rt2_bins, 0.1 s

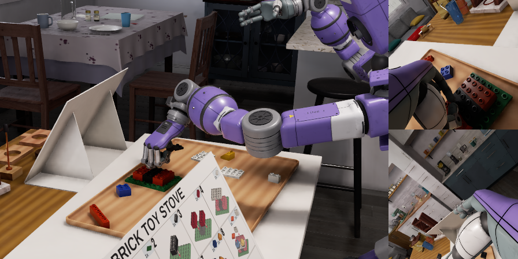R 496 -248 417, 28 94 -21, 94 -31 -12, 96, tips 15 -12 123, 21 106 124, 4 106 125, -13 107 122. L 674 181 44, -1 0 -100, -51 -86 1, 0, tips 18 -38 106, 19 -56 108, 6 -43 74, -10 -40 66. Base. Camera 190 1570 680, 25 -91 -33, -96 -28 3

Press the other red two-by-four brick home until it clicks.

0 128 128 128 128 128 128 0 128 128 128 128 128 128 128 128 128 128 128 128 126 128 128 128 128 142 255 128 128 128 128 128 128 128 128 128 128 128 128 128 128 128
